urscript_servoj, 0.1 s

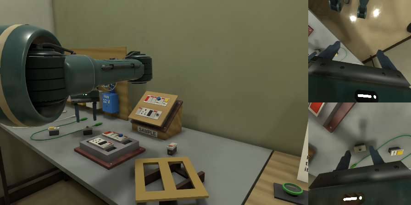R joints 90 35 -92 90 90 -88 34, 504 -155 857, 0 0 -100, -37 93 0, 56. L joints 115 46 -81 128 -59 100 -95, 296 149 1028, 0 0 -100, 0 100 0, 110. Torso joints 302. Base. Camera -327 -431 1116, 97 -1 -22, -1 -100 0
servoj([1.5726, 0.6105, -1.6107, 1.5711, 1.5726, -1.5297, 0.5857]) # right
rq_move(125) # right
servoj([2.0094, 0.8099, -1.4212, 2.2306, -1.0359, 1.7406, -1.6512]) # left
rq_move(0) # left
set_torso([0.302])
set_base([0.000, 0.000, 0.0000])

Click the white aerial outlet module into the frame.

servoj([1.5573, 0.5957, -1.6158, 1.5471, 1.5582, -1.5145, 0.5918]) # right
servoj([2.0087, 0.8108, -1.4212, 2.2312, -1.0357, 1.7400, -1.6514]) # left
set_base([0.000, 0.000, 0.0004])
